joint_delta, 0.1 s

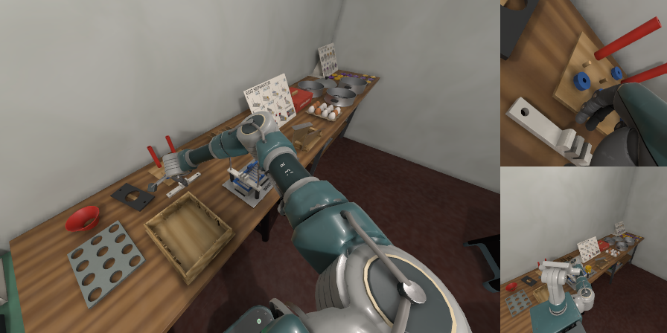R joints 88 21 -119 71 -126 43 -122, 701 -73 38, 7 -21 -97, 97 26 1, 47, tips 15 16 125, 24 78 125, 6 78 125, -10 40 66, -22 39 60. Torso joints 742. Base. Head -35 45. Camera 122 -49 625, 58 -40 -71, -57 -82 0

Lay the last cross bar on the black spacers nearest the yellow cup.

R487495498486492492504501t500500500i500500500r500500500l500500500 B500500500
